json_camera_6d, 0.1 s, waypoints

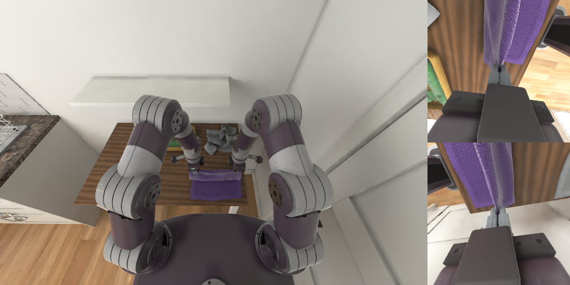R 115 143 794, 1 61 80, -1 -80 61, 7. L -91 143 792, -1 62 79, -1 79 -62, 6. Base. Head 0 52. Camera 845, 0 -61 -79
{"right": {"position": [0.115, 0.143, 0.794], "rotation": [-1.000, 0.009, 0.002, -0.006, -0.796, 0.606], "gripper": 0.007}, "left": {"position": [-0.091, 0.143, 0.792], "rotation": [1.000, 0.013, -0.001, -0.011, 0.786, -0.619], "gripper": 0.006}, "base": [0.000, 0.000, 0.000], "head": [0.001, 0.908]}

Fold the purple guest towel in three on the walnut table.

{"right": {"position": [0.115, 0.143, 0.794], "rotation": [-1.000, 0.008, 0.002, -0.005, -0.796, 0.606], "gripper": 0.004}, "left": {"position": [-0.091, 0.143, 0.792], "rotation": [1.000, 0.013, -0.001, -0.011, 0.786, -0.618], "gripper": 0.004}, "base": [0.000, 0.000, 0.000], "head": [0.012, 0.904]}
